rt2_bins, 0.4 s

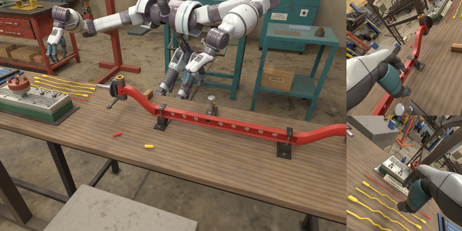R 826 -255 1023, 3 -6 -100, 93 37 0, 55, tips 21 21 153, 30 96 155, 6 96 154. L 586 562 996, 1 0 -100, -96 27 -1, 55, tips 21 -20 153, 30 -95 154, 6 -95 155. Base. Camera 1494 1160 1578, -64 -51 -58, -62 78 -1

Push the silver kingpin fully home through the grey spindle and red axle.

0 128 128 128 128 128 128 138 128 128 128 128 128 128 128 128 128 103 181 114 127 128 137 137 128 128 128 128 128 128 128 128 128 128 128 128
